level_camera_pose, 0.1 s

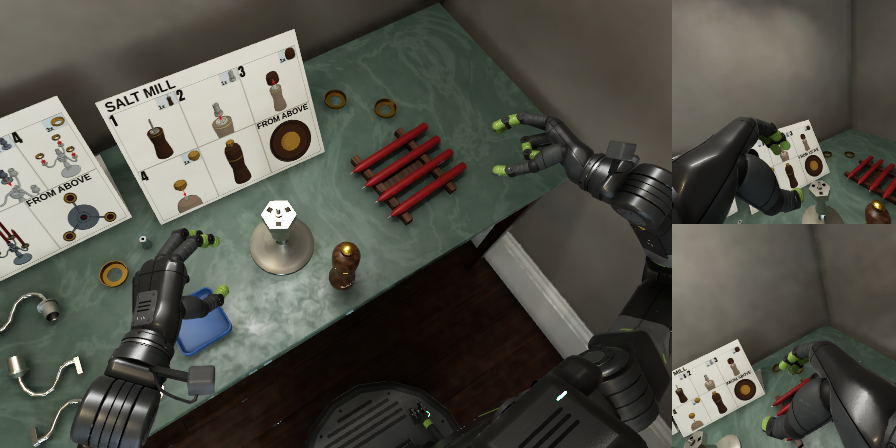R 311 685 455, -84 53 13, 14 -3 99, 66, tips 15 7 125, 24 87 125, 6 89 125, -10 40 66, -21 39 59. L -130 657 231, 43 71 55, 29 47 -83, 53, tips 15 -12 124, 24 -79 125, 6 -81 125, -10 -40 66, -21 -39 60. Base. Camera 1055, 5 91 41, 100 -6 0
R578671364416553513514497599066t500500500i500500500m500500500r500500500l500500500 L467664308543571555529547417053t500500500i500500500m500500500r500500500l500500500 B500500500

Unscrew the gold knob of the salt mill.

R572684366414551502502501600071t500496499i499503500m500501500r500499501l500500501 L479667315537580548514546412048t500497500i500502500m500505500
